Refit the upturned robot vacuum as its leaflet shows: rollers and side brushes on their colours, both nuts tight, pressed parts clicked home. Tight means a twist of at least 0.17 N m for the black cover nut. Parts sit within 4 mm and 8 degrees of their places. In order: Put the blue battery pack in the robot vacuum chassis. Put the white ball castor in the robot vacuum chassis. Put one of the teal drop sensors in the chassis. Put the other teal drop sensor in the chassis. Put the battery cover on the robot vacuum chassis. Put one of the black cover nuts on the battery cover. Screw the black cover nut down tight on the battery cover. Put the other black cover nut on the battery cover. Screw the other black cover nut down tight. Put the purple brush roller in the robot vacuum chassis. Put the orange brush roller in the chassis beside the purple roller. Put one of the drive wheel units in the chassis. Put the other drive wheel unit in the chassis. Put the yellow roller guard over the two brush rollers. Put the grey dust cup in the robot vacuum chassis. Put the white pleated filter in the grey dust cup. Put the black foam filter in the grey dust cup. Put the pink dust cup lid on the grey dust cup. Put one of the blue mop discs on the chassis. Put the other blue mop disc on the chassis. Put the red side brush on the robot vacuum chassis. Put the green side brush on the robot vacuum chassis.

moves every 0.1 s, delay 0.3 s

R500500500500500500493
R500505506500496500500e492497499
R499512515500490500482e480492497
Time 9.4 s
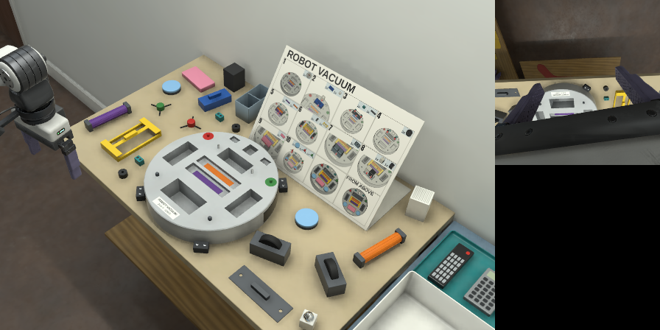C546 R405705453500600500418500557110e334678498

R498520526500482500500e473494497
R498526535500476500488e473503499
R498531539500473500500
R498532541500473500488
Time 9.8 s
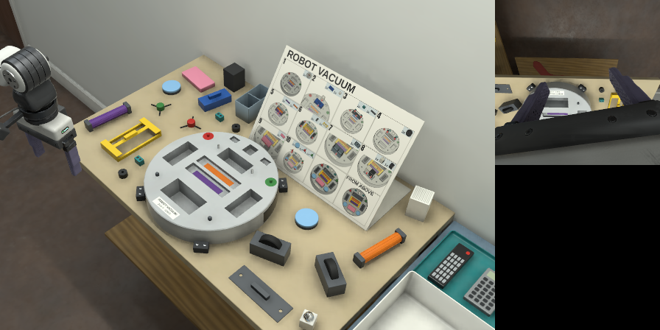C546 R405709457500600500412500548092e330677497

R498531541501473500500
R498531540501472499488
R498531540501472499500
R498532540500473500489
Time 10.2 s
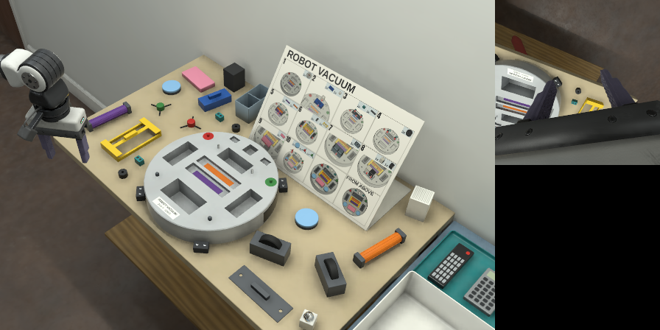C546 R404722474499600499401499511068e320680497

R498532540500473500500
R498531541501472500491
R498529538501474500500
R498526534501477499496
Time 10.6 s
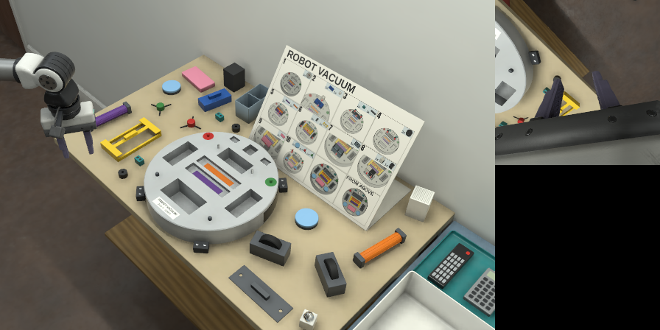C546 R403736491499600499405499469045e314685497

R499520527501482499500
R499514519500487500500
R500509510500492500500
R500503504
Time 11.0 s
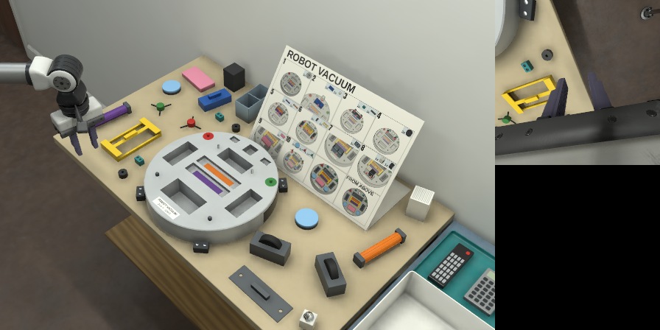C546 R402748507500600500423500437032e312690498

R500500501
hold
hold
B503498500
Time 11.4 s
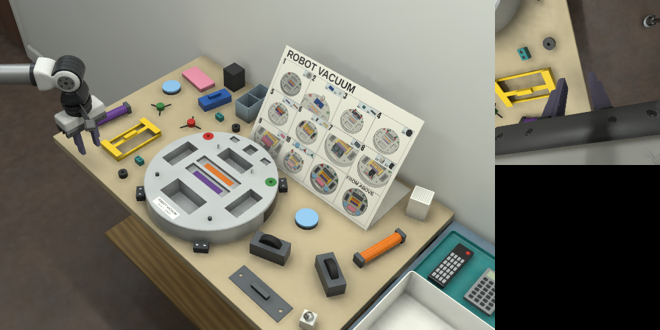C546 R401751511500600499429500429032e312692498

B510493499
B519485498
B528478498
B537472497
B543467496
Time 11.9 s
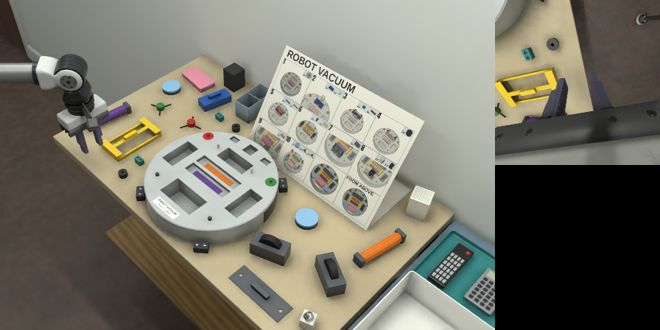C546 R404751512500600500429500430032e314692499

B548463496
B551461496
B552460496
B551461496
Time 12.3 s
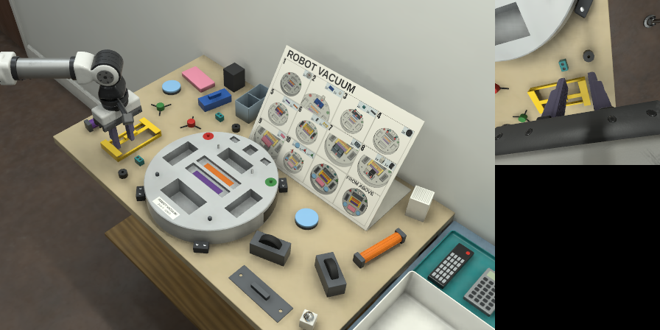C546 R426751517500600500428500430032e333692504

B548463496
B544466496
B538471496
B531477497
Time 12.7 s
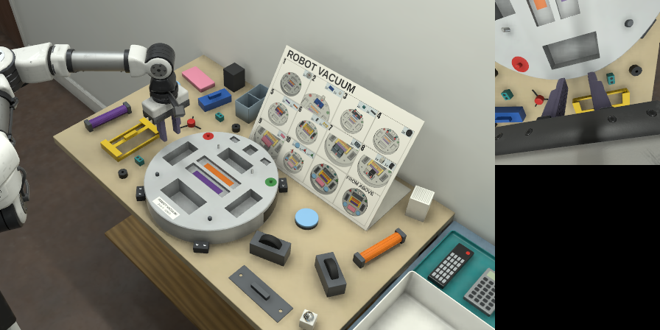C546 R455751524500600500427500431032e362692512

B522484498
B513490499
hold
hold
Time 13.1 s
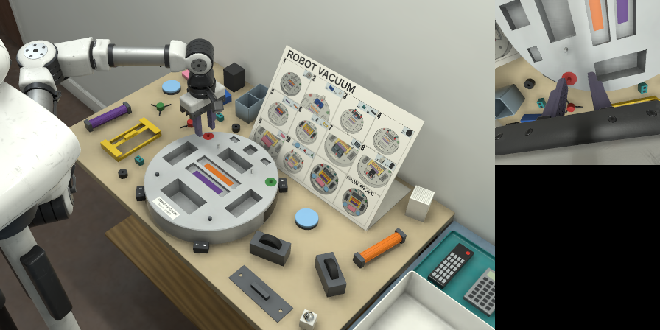C546 R475752528500600500427499432032e384692518

hold
hold
hold
hold
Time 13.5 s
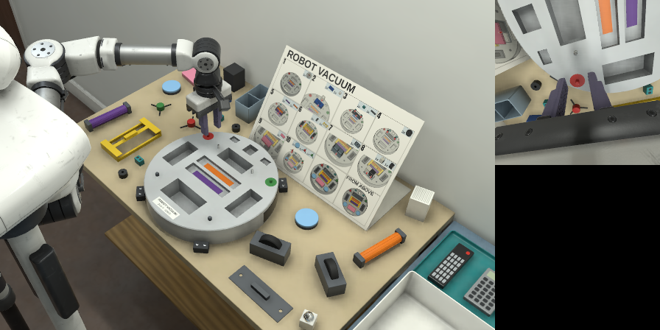C546 R478751529500600500427500432032e388692519

hold
R500500510500493500500
R500501521500486500500
R500501531500479500500
R500501537500474500500
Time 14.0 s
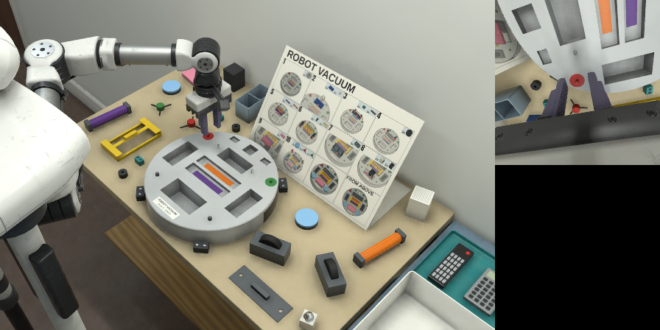C546 R478751529500600500427500432032e388692519

R500501540501472500500
R500501541501472500500
R500501541501472499500
R500502541501472499500
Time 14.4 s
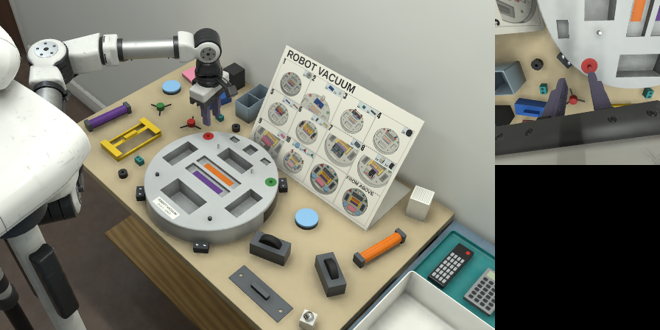C546 R478752541500600499450499414032e390692520

R500502541500472500500
R500501541500472500500
R500501541501472500500
R500501540501472500500
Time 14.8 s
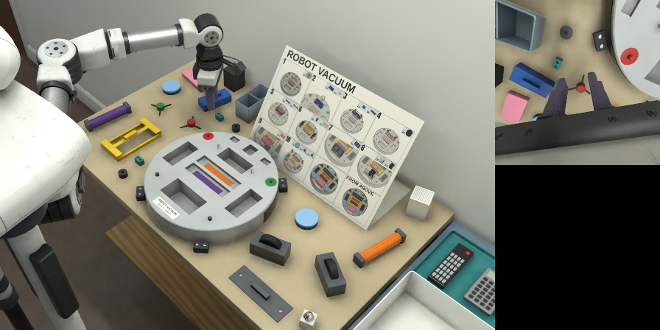C546 R477753559500600500490500401032e396692521

R500504537501475500500
R500507532501478500500
R500511521501485500500
R500514511501493500500
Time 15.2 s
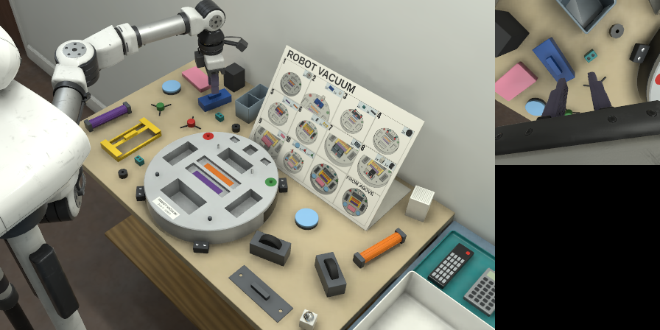C546 R477753576500600499532499405032e406694522

R500510505501497500500
hold
hold
hold
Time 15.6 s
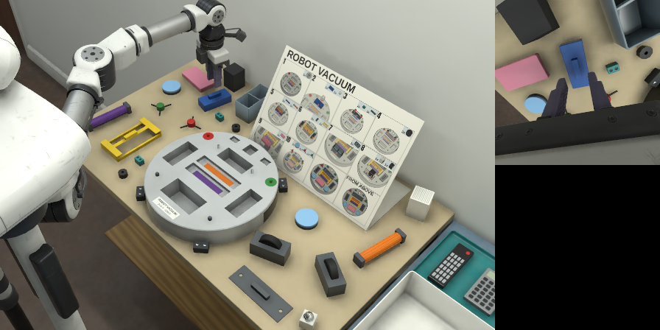C546 R476758586500600499553500415032e414697522

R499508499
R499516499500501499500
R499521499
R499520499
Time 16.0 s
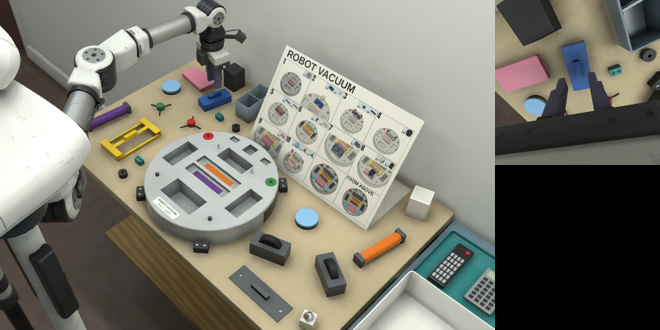C546 R477759586500600500554500416032e414697522

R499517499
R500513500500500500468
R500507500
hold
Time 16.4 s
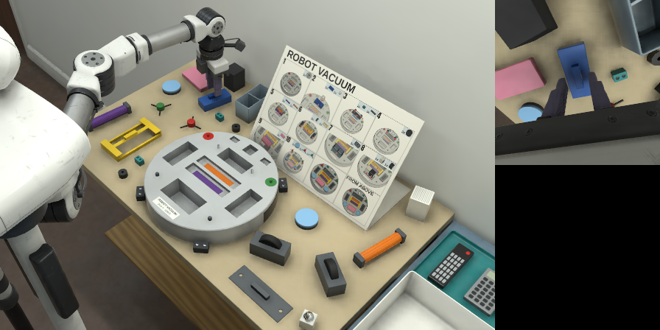C546 R476766586500600500553500415032e412701522

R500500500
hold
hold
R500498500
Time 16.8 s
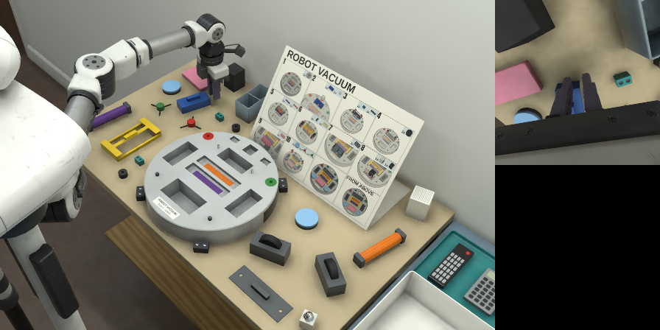C546 R476770586500600500553500415009e412703522

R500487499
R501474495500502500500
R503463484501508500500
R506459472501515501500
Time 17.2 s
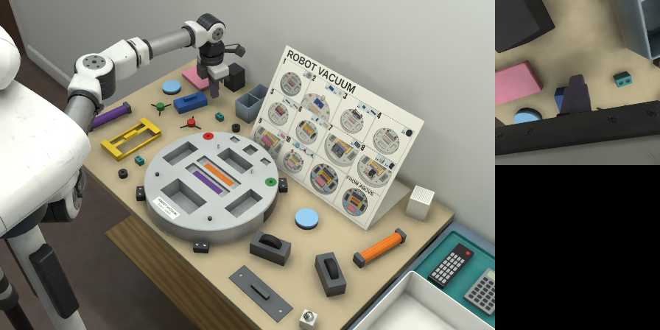C546 R476770586500600500553500415000e413703522

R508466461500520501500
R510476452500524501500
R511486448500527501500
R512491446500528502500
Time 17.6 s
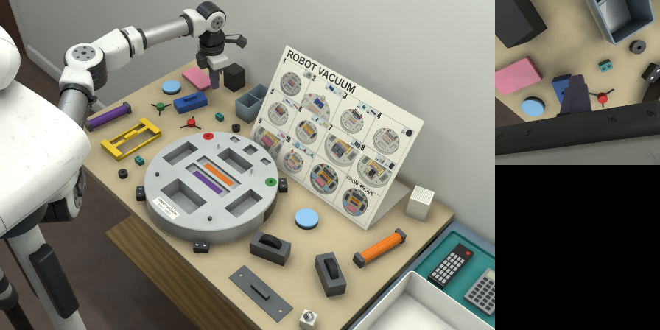C546 R478755579500600501543501410000e408695522

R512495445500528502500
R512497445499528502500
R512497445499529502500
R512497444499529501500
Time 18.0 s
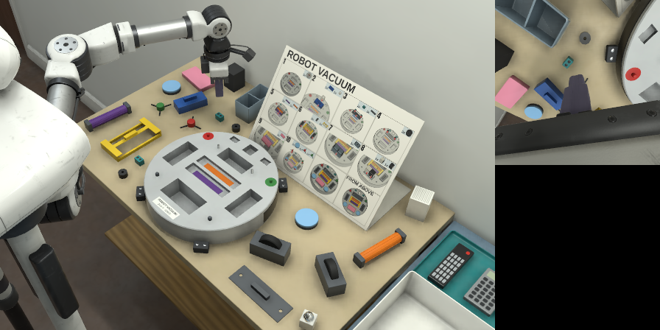C546 R483748558499600502506502400000e401688521

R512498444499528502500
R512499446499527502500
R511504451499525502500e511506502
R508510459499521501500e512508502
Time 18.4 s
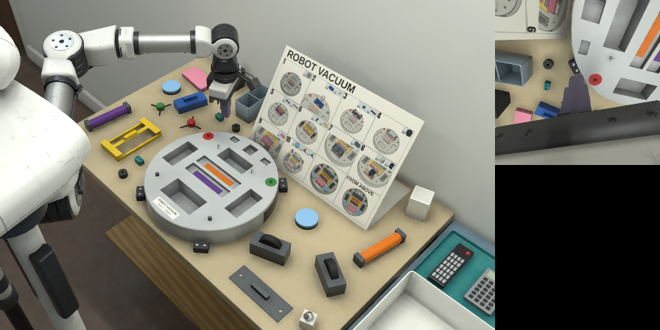C546 R488746534498600503464502407000e400686520

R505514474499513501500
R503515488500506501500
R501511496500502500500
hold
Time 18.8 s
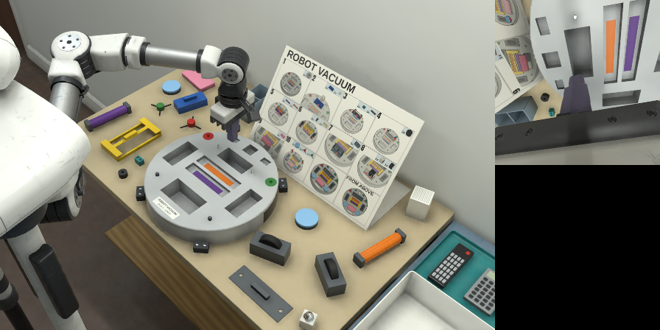C546 R493748514497600504433501426000e405687521

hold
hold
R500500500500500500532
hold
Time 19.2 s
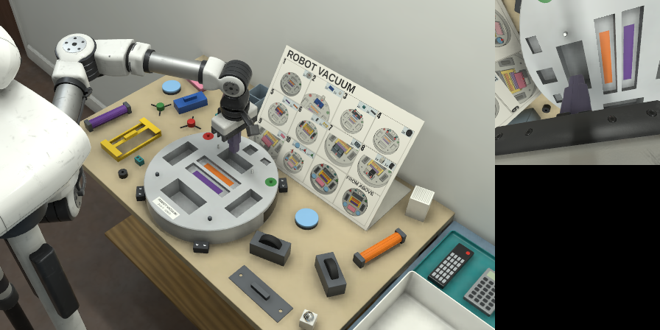C546 R493752510497600504429500430000e406689521

hold
hold
hold
hold
R500498501
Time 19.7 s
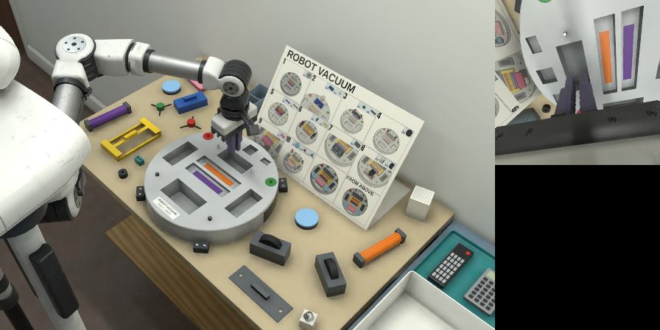C546 R493752510497600504429500430015e406689521

R498492507500497500500
R494486514500493500500
R486491528500486499500
R480501541500479498500
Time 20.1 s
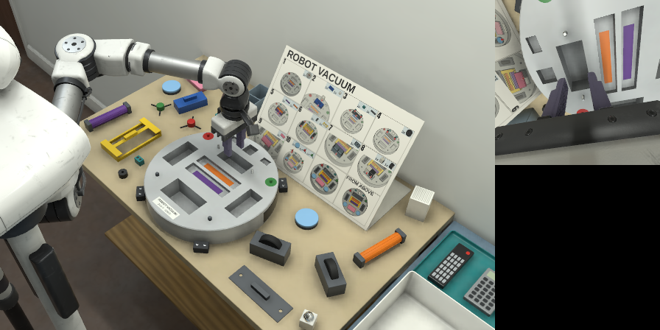C546 R493752510497600504429500430032e406689521

R478507547500477498500
R478507547500477499500
R478507547500476499500
R478507547500476498500
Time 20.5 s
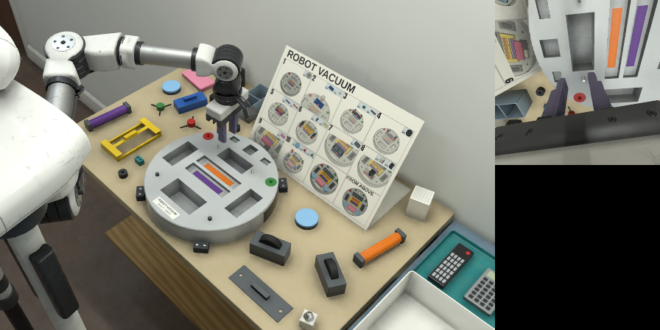C546 R488748522497600503444501417032e399687520

R478507547500476498500
R478506547500476499500
R478507547500476499500
R478507547500477499500
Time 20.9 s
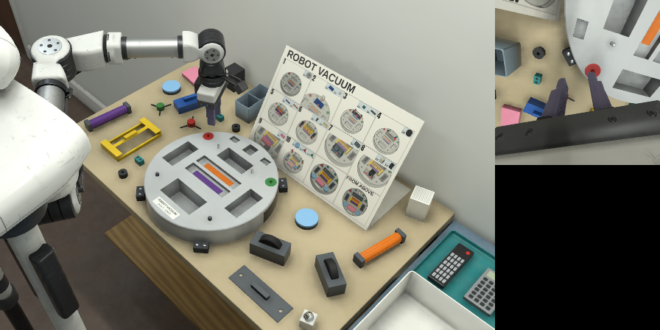C546 R478752542499600502477501403032e391690520

R478507547500477499500
R479507546500477499500
R481509541500480499500
R484512534501483500500
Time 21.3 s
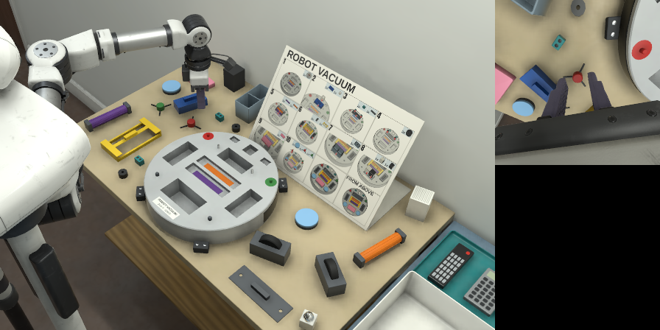C546 R468755562500600500512501401032e389692519

R490514522501489500500
R496514511501495500500
R499509504
R500503500500500500500
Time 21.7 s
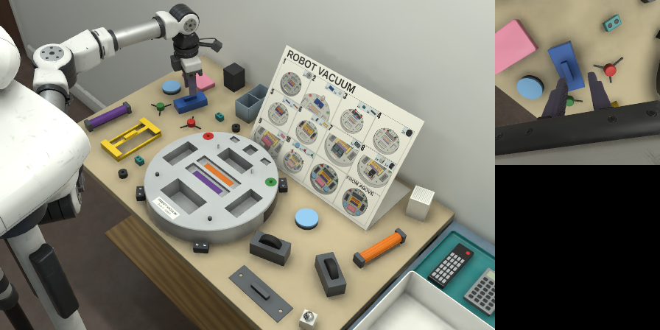C546 R459759580500600500542500409032e391696520

hold
hold
R501508500500499500500
R501515500
R501516500
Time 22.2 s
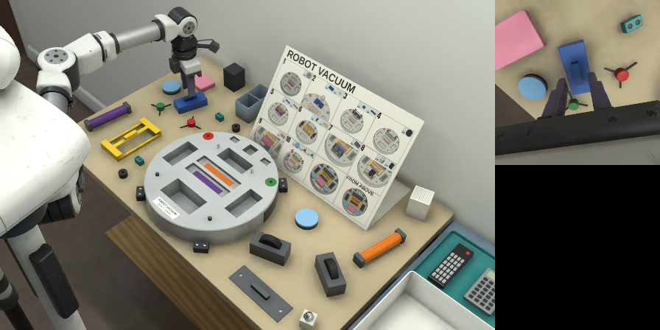C546 R458763583500600500546500411032e392698521

R501512500500500500468
R500508500
hold
hold
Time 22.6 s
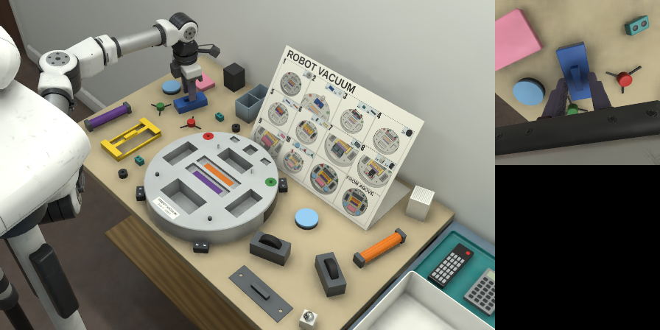C546 R458768583500600500547500412032e393700521

hold
hold
hold
hold
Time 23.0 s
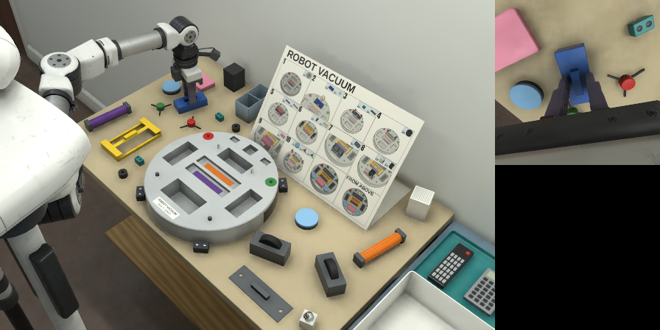C546 R458770582500600500547500412019e393701521

R500498500
R500488500
R501476498501501500500
R506470487501506501500
R513469473500513501500
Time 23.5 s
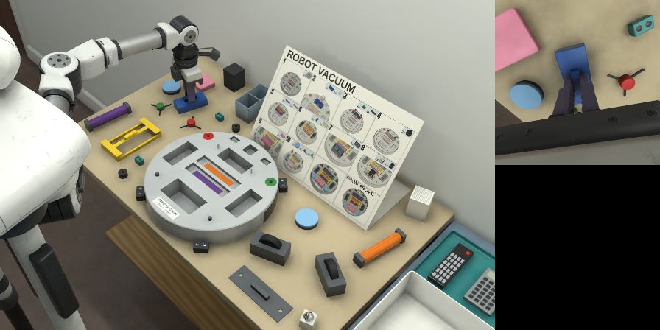C546 R458769582500600500547500412011e393701521

R518474463500518501500
R519480458500521501500
R520484456500522501500e496492498
R521486456500523501500
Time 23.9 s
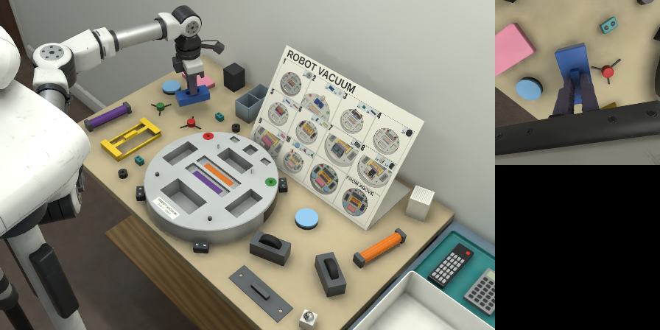C546 R462757575500600501535501406011e391695520

R522487455499523501500
R522488454499523501500
R522490454500523501500
R521493454500523501500
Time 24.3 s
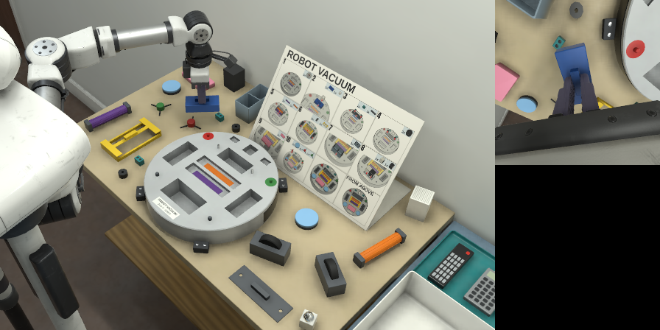C546 R471750556499600502502502400011e389690519

R522495454500523501500
R522496454500523502500
R521497454500523502500
R521499455499522502500
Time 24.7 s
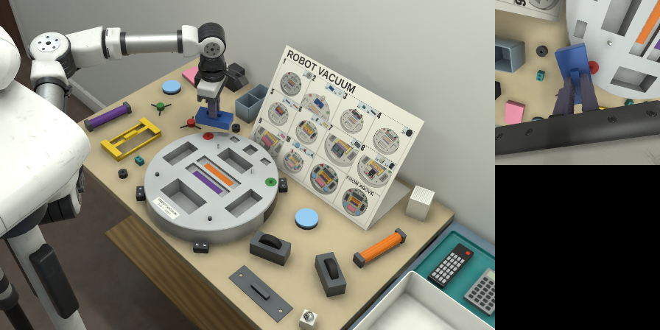C546 R481746537498600503468502405011e392687519

R518505461499520501500
R515510469499516501500
R509514481500509500500
R504514492500504500500
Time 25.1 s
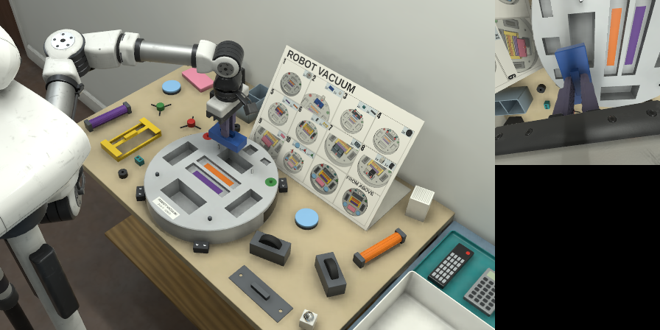C546 R490746517496600504438501421011e401686520

R501508498
R500502500
hold
hold
